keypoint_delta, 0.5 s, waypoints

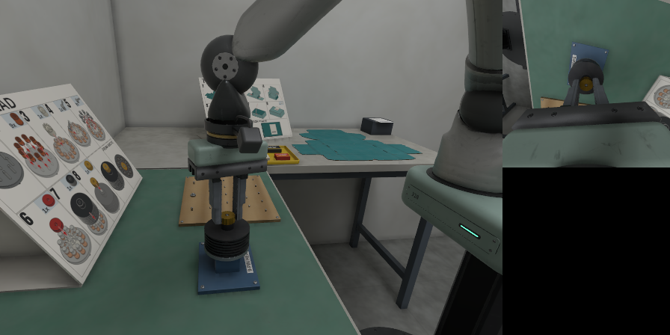R -29 229 396, 0 100 -1, -90 -1 -44, 25. Base. Camera 1133, 1 35 94, 100 -4 0

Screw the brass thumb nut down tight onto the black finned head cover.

R500501500480500475521500527 B500500500
